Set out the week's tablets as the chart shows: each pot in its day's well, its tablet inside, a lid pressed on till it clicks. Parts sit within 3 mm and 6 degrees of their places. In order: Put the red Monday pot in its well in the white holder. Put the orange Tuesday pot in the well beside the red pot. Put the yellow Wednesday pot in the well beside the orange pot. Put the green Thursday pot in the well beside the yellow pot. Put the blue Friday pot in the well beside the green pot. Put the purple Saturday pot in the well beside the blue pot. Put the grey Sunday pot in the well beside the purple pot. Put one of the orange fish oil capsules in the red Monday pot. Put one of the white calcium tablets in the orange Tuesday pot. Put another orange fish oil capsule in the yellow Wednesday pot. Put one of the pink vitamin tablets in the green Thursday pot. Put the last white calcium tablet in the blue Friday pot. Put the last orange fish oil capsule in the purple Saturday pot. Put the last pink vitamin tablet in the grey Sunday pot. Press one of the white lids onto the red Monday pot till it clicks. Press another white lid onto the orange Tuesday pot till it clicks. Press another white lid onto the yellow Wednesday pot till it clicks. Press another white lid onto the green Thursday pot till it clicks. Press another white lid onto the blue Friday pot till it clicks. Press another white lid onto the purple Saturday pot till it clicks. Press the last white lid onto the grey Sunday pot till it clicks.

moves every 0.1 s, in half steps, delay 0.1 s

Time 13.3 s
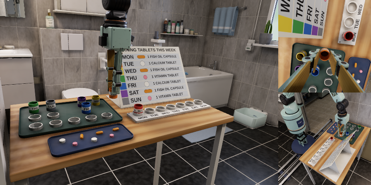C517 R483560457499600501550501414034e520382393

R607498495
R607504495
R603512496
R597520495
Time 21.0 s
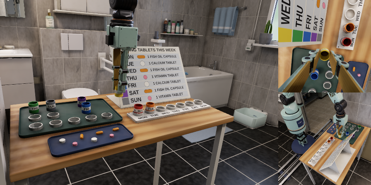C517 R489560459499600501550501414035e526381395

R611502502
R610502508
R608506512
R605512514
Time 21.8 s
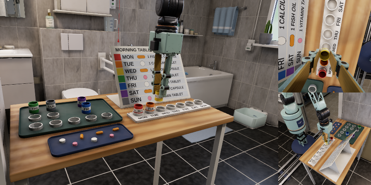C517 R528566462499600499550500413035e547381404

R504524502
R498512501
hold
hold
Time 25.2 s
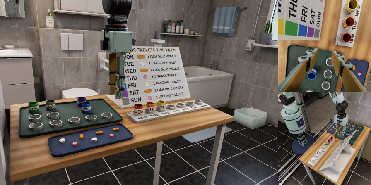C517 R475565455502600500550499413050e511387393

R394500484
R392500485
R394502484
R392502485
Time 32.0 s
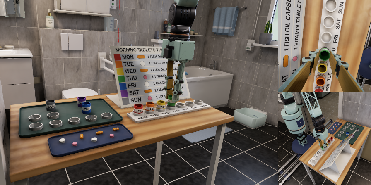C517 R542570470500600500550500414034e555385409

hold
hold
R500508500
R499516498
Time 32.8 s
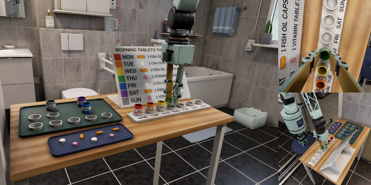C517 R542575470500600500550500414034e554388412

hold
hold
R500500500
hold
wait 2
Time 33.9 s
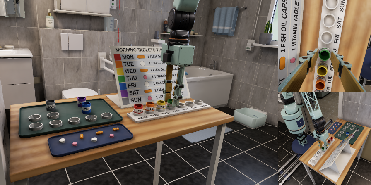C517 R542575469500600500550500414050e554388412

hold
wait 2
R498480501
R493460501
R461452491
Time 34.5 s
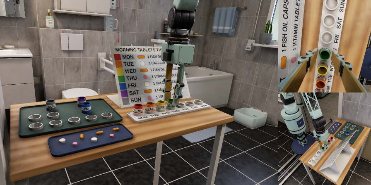C517 R541571470500600501550501414050e554385409

R426462483
R398478477
R389490475
R384500476
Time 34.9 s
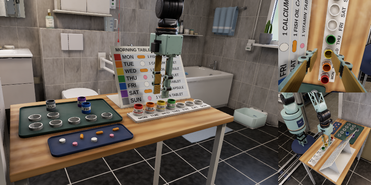C517 R522565465501600501550500413050e543382403

R386500475
R389500475
R387502476
R386502475
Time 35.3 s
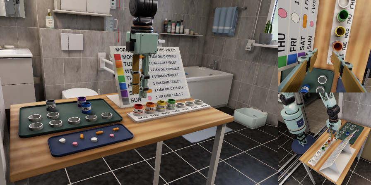C517 R498565460502600501550500414050e527384399

R386500475
R386500475
R386500478
R387504476
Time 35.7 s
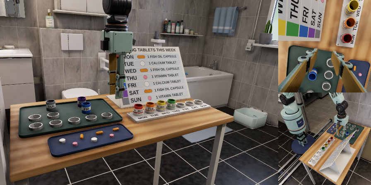C517 R474565455502600500550500413050e513387394

R392506475
R403508479
R421512482
R450516489
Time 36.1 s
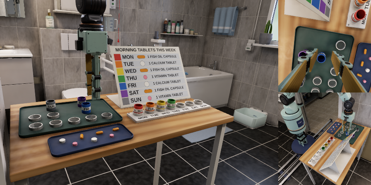C517 R454567450502600500550499414050e500392390

R473518496
R490512498
hold
hold
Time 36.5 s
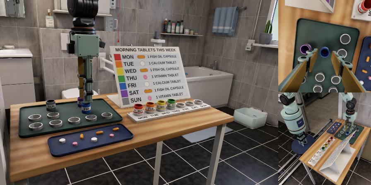C517 R450569450501600500550500414050e498394390

hold
R501516502
R500528500
R500534500
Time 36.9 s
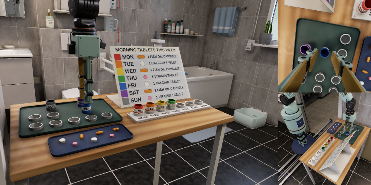C517 R450572450500600500550500414050e498396392

R502528499
R500520500
R500514500
R500506500
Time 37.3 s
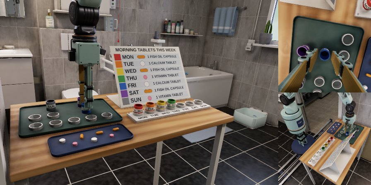C517 R450577450500600500550500414050e496399393

hold
R500502500
R500500500500500500476
hold
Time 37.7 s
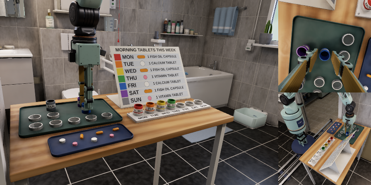C517 R450577450500600500550500414050e496399394

hold
hold
hold
hold
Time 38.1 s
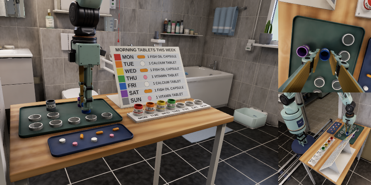C517 R450577450500600500550500414034e496399394

R500496500
R500480500
R504458499
R525438505
R551430515
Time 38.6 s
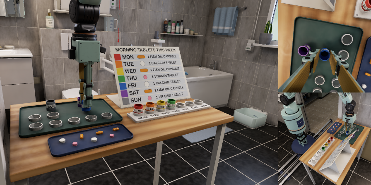C517 R451571450500600501550501414034e500393391

R580442522
R600464527
R609486529
R611492528
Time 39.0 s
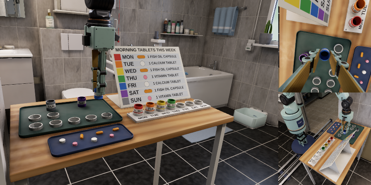C517 R468561455499600501550501414034e514385392

R609498529
R611498531
R611500531
R611502528
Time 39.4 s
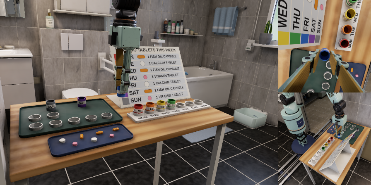C517 R492560461498600500550501414034e528382397

R611502528
R611502528
R611500531
R611500531
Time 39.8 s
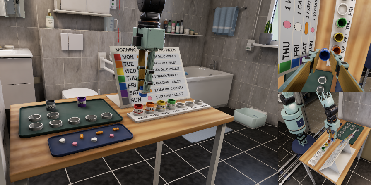C517 R515560467498600500550501414034e542380401

R609500529
R609500529
R608506528
R603516527
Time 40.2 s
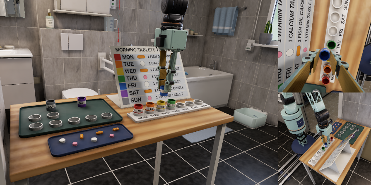C517 R538560473498600500550501414034e556380405

R583532522
R557544515
R528544508
R508532504
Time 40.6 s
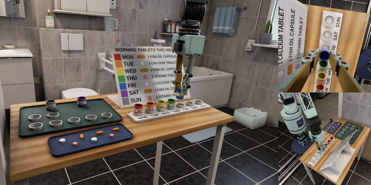C517 R554567477499600499550500414034e564386412

R498516501
hold
R500500500
R500500500
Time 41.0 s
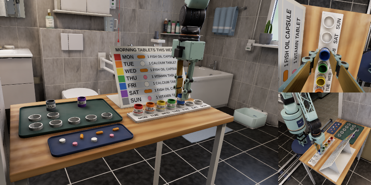C517 R554570477500600500550500414034e563387412

R500502500
R500508500
R500516500
R500520500
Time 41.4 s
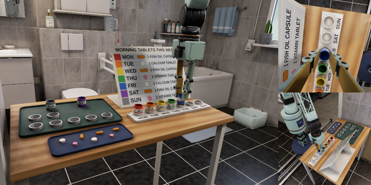C517 R554571477500600500550500414034e563388414

R500518500
R500514500
R500510500
hold
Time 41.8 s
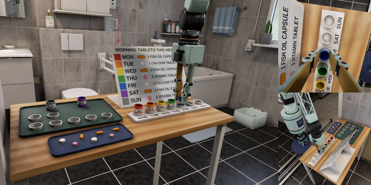C517 R554575477500600500550500414034e563390415

hold
R500502500500500500515
hold
hold
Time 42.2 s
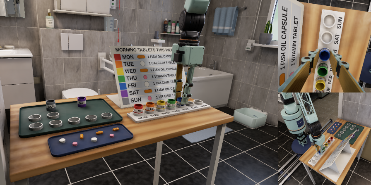C517 R554575477500600500550500414049e563390415

hold
hold
hold
R500478500
R495458497
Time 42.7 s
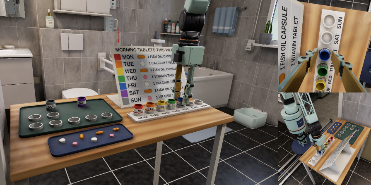C517 R554574477500600500550500414050e563389414

R467450478
R431462461
R407478450
R398488452
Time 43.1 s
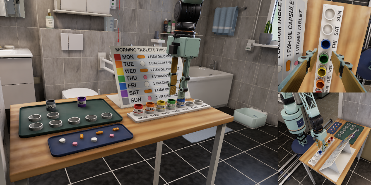C517 R542565470500600501550501413050e555382406

R394498453
R390498458
R390498464
R389500469
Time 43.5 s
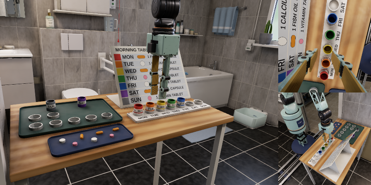C517 R520565461501600501550500413050e540380401

R387500476
R384500482
R382500489
R384502494
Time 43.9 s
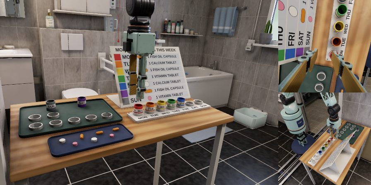C517 R495565457502600501550500413050e525383397

R385502502
R384502507
R384502513
R386502519
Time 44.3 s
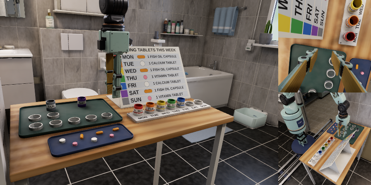C517 R471565458502600500550499413050e511389395

R388502525
R389506529
R405510529
R424512527
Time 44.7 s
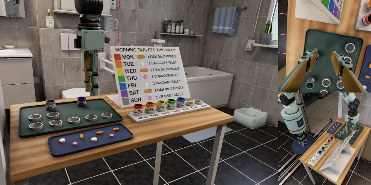C517 R448566463502600499550498413050e499399396

R451516519
R473518512
R492514506
hold
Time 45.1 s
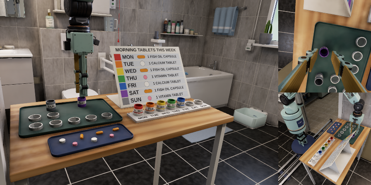C517 R441569466501600500550499414050e495405398

R501500502
hold
R500502500
R500514500
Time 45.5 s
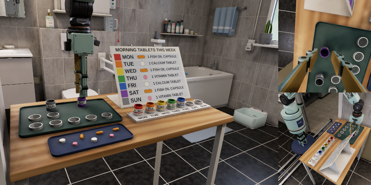C517 R441569466500600500550500414050e495405398

R500526500
R500532500
R500528500
R500520500
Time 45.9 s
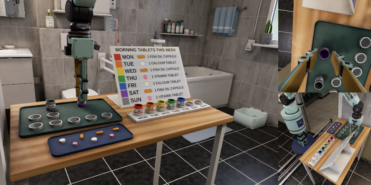C517 R441575466500600500550500414050e494408400

R500514500
R500508500
hold
hold
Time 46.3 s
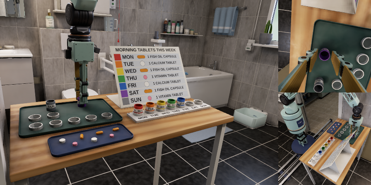C517 R441577466500600500550500414050e493409400

R500500500500500500476
hold
R500500500
hold
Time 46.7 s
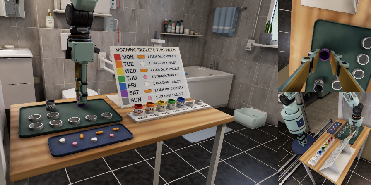C517 R441577466500600500550500414034e493409400

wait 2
R500496500
R500478500
R504458499
R526436494
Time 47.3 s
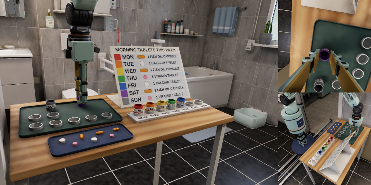C517 R441574466500600500550500414034e495406399

R551432486
R580444481
R599464478
R610484479
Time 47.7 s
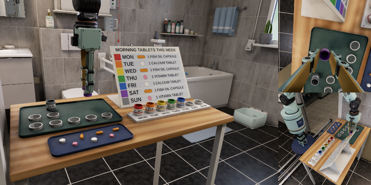C517 R454562463499600502550502414034e506392394

R614492481
R615496488
R614500494
R616500496
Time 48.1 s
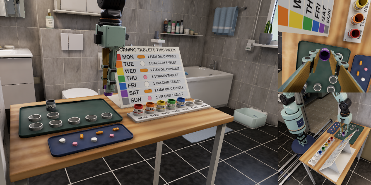C517 R478560460498600501550502414034e520384395

R615502501
R616500506
R614502512
R613500518
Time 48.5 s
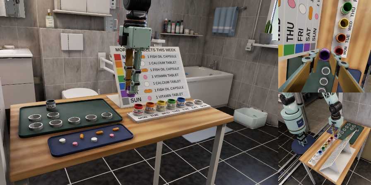C517 R502560461498600501550501414034e534379397

R613500521
R613502527
R611502531
R609502535
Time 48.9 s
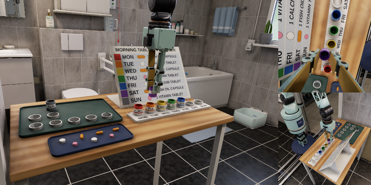C517 R526560465499600500550501414034e548378401

R607502539
R605502546
R603502550
R600506552
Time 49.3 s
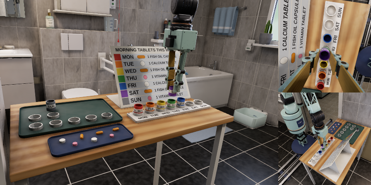C517 R548560474499600499550500414034e562380406

R594512552
R573530541
R547548529
R521548516
